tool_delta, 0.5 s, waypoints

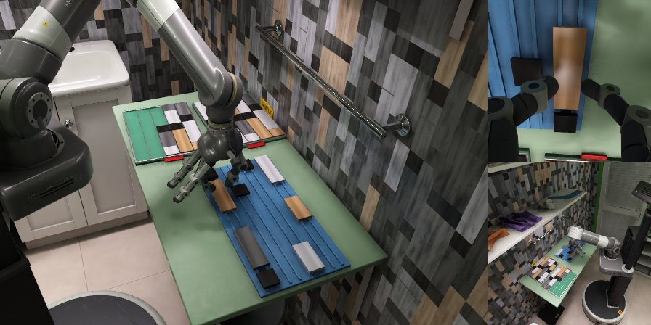R -39 753 872, 0 100 0, -92 0 -39, 26, tips 0 -26 176, 30 124 158, 0 23 178, -30 122 159. Base. Camera 818, 2 62 79, 100 -3 0

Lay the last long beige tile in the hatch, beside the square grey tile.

R500501521500500500493t500505500i500501499m500496500r500502498 B500500500
